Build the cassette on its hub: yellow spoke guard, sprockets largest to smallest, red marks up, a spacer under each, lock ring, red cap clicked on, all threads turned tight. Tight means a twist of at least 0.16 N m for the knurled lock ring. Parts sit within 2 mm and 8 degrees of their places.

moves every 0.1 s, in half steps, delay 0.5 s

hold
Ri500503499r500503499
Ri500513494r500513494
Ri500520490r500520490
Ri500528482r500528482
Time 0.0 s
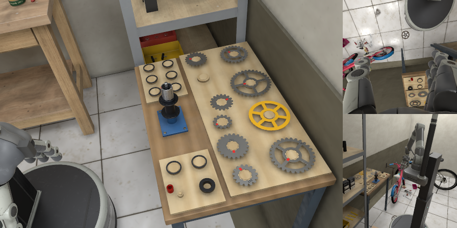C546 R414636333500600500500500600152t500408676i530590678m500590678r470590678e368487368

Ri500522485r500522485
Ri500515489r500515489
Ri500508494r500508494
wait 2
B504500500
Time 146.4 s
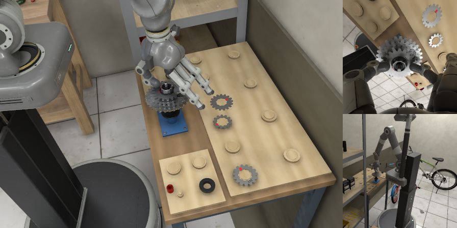C546 R480656422500600500588500452046t500464658i530619661m500534660r470620661e429502430

R594514545500520500500
R604546544500516500500
R601568535
R590576526502496498500t500496507m500508511
R578574519502490498500t500493511
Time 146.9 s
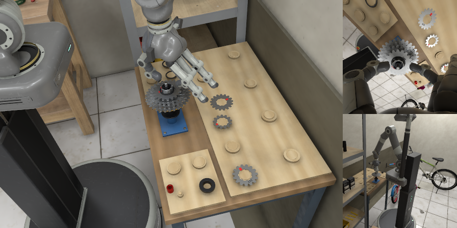C546 R482651424500600500586500450047t500464658i530624657m500534660r470624658e426501430

R563566511500490496500
R545556509500492496500t500495506m500501502
R528544505t500495503
R512530501t500499501
R502516498500498498500
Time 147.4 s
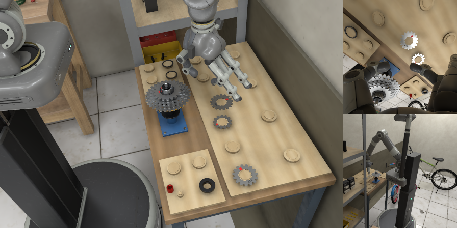C546 R510663435499600500581501441049t500463659i530624657m500535662r470625657e448517440

Rt500503498
Rt500502498
hold
hold
hold
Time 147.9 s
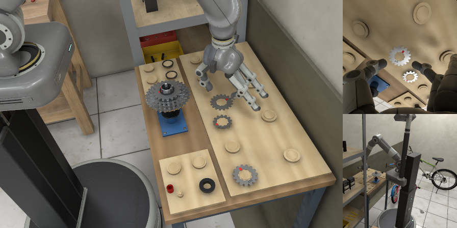C546 R521677437499600500584501445064t500454670i530624657m500542671r470625657e461530442

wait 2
R500514500502498500500
R500526500502496500500
R502530498
R502526498500498500500
R500520500
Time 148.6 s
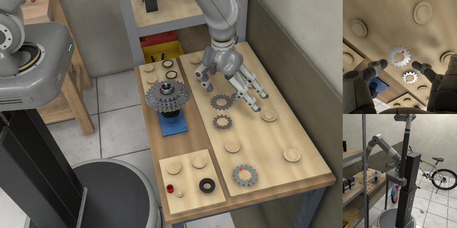C546 R521677437500600500584500446062t500456669i530624657m500542671r470625657e461530442

R498514500
R498508500
hold
R500504500
hold
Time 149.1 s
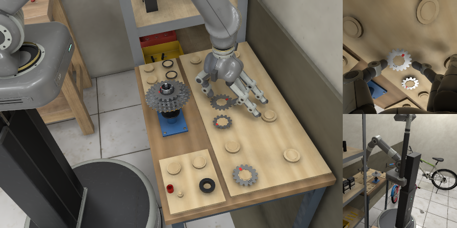C546 R521684437499600500585501448062t500456669i530624657m500542671r470625657e464534441

hold
Rt500502498m500499498
R500506500t500503500i500499501m500496499r500499501
Rt500506499i500494505m500492498r500493506
R502506498t500506499i500493506m500491498
R502506498t500506499i500493506r500493506
R502508498t500507498i500492506m500495498r500492506
R502508498i500492506r500492506
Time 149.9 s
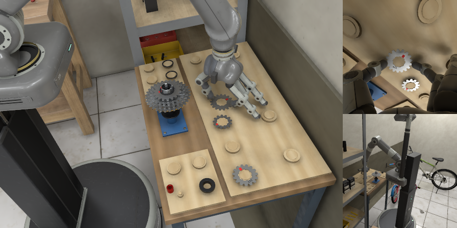C546 R521685437499600501585501448061t500456668i530624657m500541670r470625657e465535441

Ri500492506m500496498r500492506
Rt500506498i500492505r500492505
R502500500500500500500t500507498i500492505m500495498r500492505
Ri500494503r500492505
R498502502i500493504m500494497r500492505
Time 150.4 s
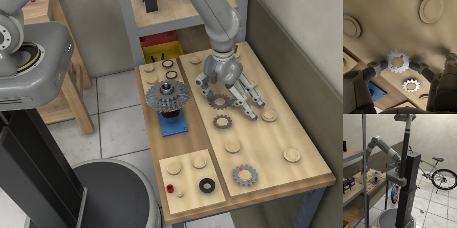C546 R520686437499600501585502448052t500458667i530617664m500534668r470617664e465535440

Ri500493504
Ri500492504m500493497r500494503
R498504502t500504498m500495498
R498508502m500497499r500496502
R496512502t500503499r500496502
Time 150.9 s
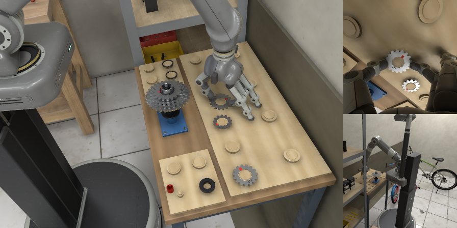C546 R521686437499600501585502448053t500459666i530607670m500535667r470607670e465535440

Rt500502499i500496502m500498499
Rt500503499i500498501m500494498r500497501
Rt500506499i500495502m500492498r500495502
R498510502i500493503r500494503
Rt500506498i500492504m500492497r500492504
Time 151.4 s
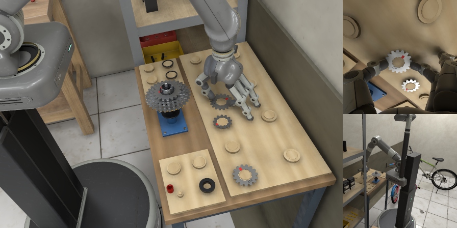C546 R521686437500600500585500448054t500459665i530603672m500536667r470604672e465535441

Ri500493504
Rm500492497r500492504
hold
Ri500492504
hold
hold
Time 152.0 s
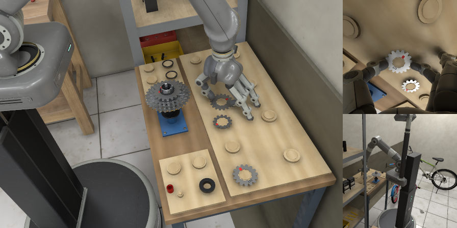C546 R521686437500600500585500448054t500459665i530603671m500537667r470604671e465535441

hold
R496508502
hold
R496504502
R496500502
R496492502
R496486502i500493504r500493503
R498480500
R500476500
R500480500
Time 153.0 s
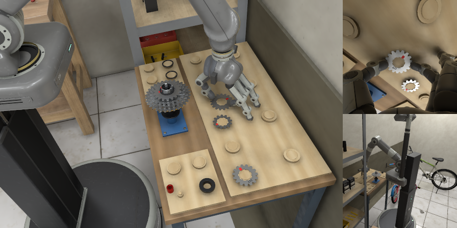C546 R521686437501600500585499448054t500459665i530602672m500537666r470602672e465535441

R500486500
hold
hold
R500500500
hold
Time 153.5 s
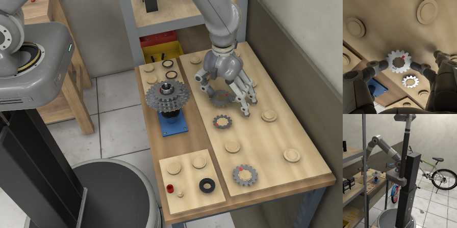C546 R521681437499600501585502448054t500459665i530595677m500537666r470595675e463532440

R500496500500498500500
R498486500498496498500
R496474500498488498500
R492460499498468498500
R488450499500450498500
R486442498500434500500
R482440498500422500500
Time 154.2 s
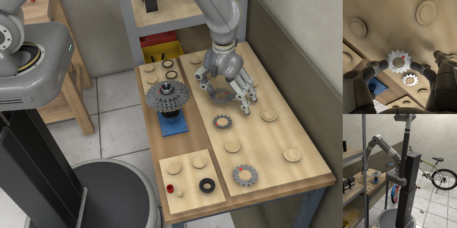C546 R521679437498600501586502449054t500459665i530594677m500537666r470595675e462531440

R476442495500416500500
R471446493500416502500
R467450490500416502500
R461454488500416500500
R454460483500416500500
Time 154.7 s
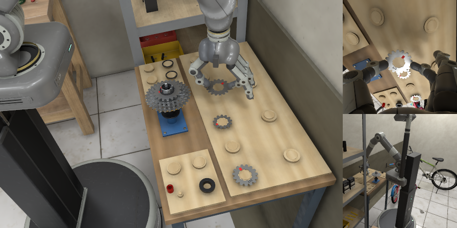C546 R518668437501600500599499484054t500459664i530594677m500537666r470595675e455522436

R450464480500416500500
R446466478500416502500
R444470478500418502500
R442472478500418500500
R442476476498416500500
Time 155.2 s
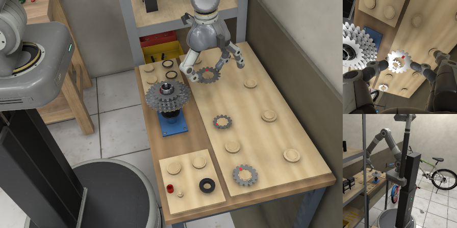C546 R510653435501600501579499561054t500459664i530594677m500537666r470595675e444510424

R442480476498418500500
R446488478500422500500
R456500481500428500500
R465516486500440500500
R477532491500460502500
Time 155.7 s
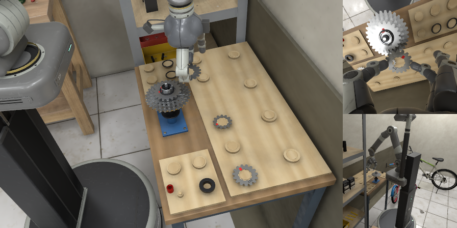C546 R494644429501600501509498600054t500459664i530594677m500537666r470595675e429501415

R489538495500478502500
R496532500500492500500
R500520500
R498508500
hold
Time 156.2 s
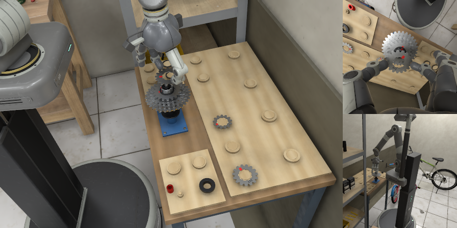C546 R481643423502600502441500581054t500459664i530594677m500537666r470595675e418497412

hold
hold
hold
hold
hold
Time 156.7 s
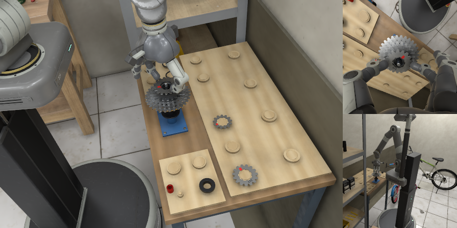C546 R479650423501600502433499574054t500459664i530594677m500537666r470595675e423499410

hold
R502502500
R500504500500498498500
R500504500
R500502500
hold
R500502500
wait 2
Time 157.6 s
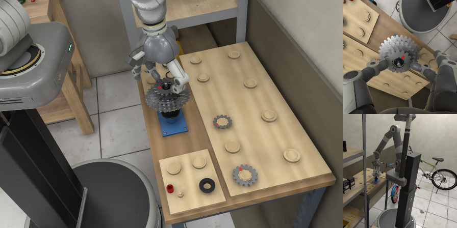C546 R479650423502600502433500574054t500459664i530594677m500537666r470595675e424499410

hold
R498500500
hold
R500500498
hold
hold
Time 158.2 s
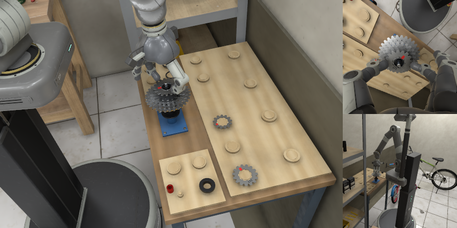C546 R479651423502600502433500574054t500459664i530594677m500537666r470595675e424500410

R500502500
R500504500
R500506500
R500508500
R500508500
R500506500
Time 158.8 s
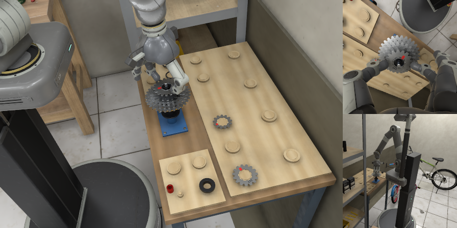C546 R479651423502600502432500574054t500460664i530594677m500537666r470595675e424500410

hold
hold
Rr500499501
R500498500t500505499i500505497m500493498r500504499
R500496500t500503500i500516491m500498501r500516492
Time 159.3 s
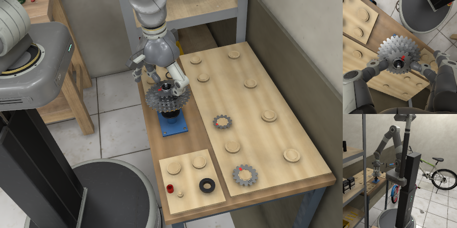C546 R479653423502600502433500574054t500460664i530594677m500537666r470595675e426500409

R500492500t500498503i500517491m500503503r500526484
R500484500498500502500i500525484m500504503r500521487
R502476504496500504500r500515489
R505474527498494504500m500502501r500508493
R508478553500486502500t500503497i500505496m500496494
R509502580500480500500t500506490m500495492r500503497
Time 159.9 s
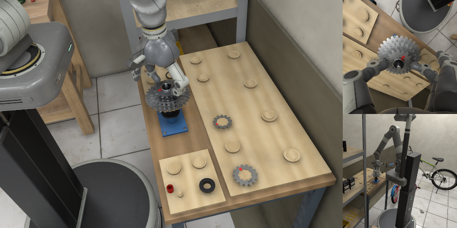C546 R479653423502600502433500574054t500460665i530603672m500538667r470604672e426500409

R507532599500478500500t500505491
R502556605500480500500m500497495
R499566600500484500500e572538556
R495570598500488500500
R496570594500492498500t500500501
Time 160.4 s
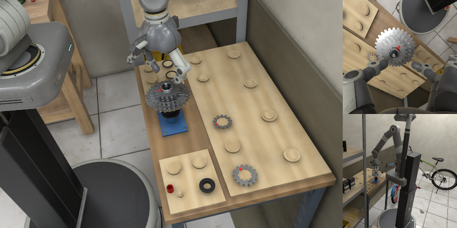C546 R481647431500600500427500569056t500459667i530623659m500538667r470621660e423499412

R495566582502494498500t500499505i500498502m500496499r500503498
R495558568t500499502i500500499m500501500r500504496
R496550552502498498500t500501499m500501500r500504496
R498542536r500502498
R500530518500498500500i500505496r500501499
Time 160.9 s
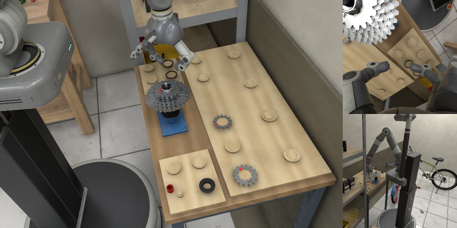C546 R481664459499600499417500557047t500463657i530625657m500534660r470621660e441508425

R502520504i500505496
hold
hold
hold
hold
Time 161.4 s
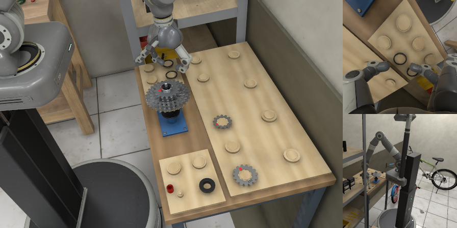C546 R480678474500600500416500554047t500464658i530620661m500534660r470624657e451519441

hold
hold
hold
R500512500
R500522500500498500500
R500526500500496500500
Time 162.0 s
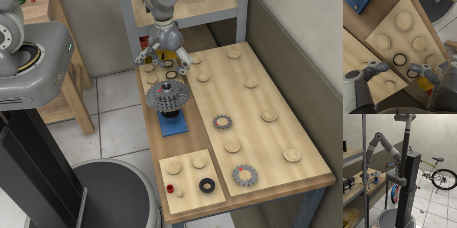C546 R480680475500600500416500554046t500464658i530625657m500534660r470624657e453521442

R500524498
R498518498
R500512500
hold
R500502500
Rt500503500m500496500
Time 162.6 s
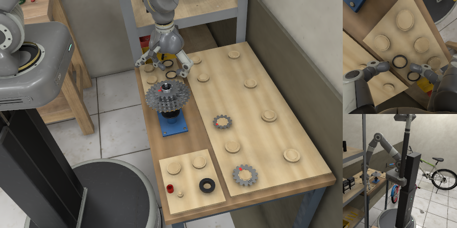C546 R480684475499600500415500553046t500464658i530625657m500534660r470624657e455524444

Rt500506501m500494501
Rt500501500i500498501m500497499r500498502
Rt500504500i500499500m500498500r500501500
Rt500505500m500495500
Rm500496501
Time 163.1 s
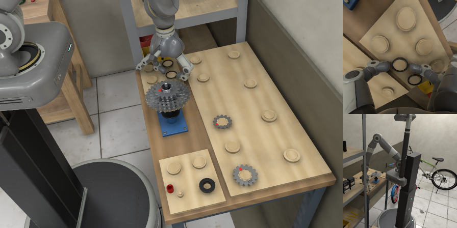C546 R480687475500600500415500552046t500464658i530625657m500534660r470624657e456526446

Rm500496501
Rt500500499m500498499r500499500
Rt500501498i500498502m500495497r500497502
Ri500497503r500496504
Rt500503499i500496504m500495498r500497502
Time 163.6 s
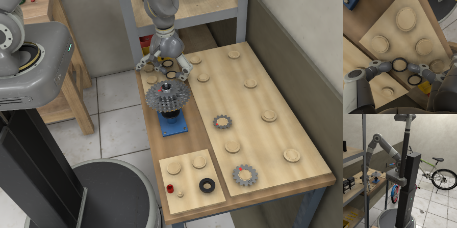C546 R480687475500600500415500552035t500469658i530624657m500528660r470625657e456526446

R500498500i500494505r500499501
R500494500i500493505r500498501
R500488500t500503499i500492506r500495504
R500482500m500496499r500497502
R500476500i500496503r500496503
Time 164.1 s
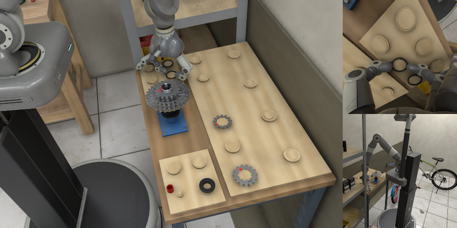C546 R480687475500600500415500552033t500470657i530622659m500526659r470618663e456526446

R500474500t500503499i500495504r500498501
R500480500i500495503r500498501
R500486500
R498492500r500497502
hold
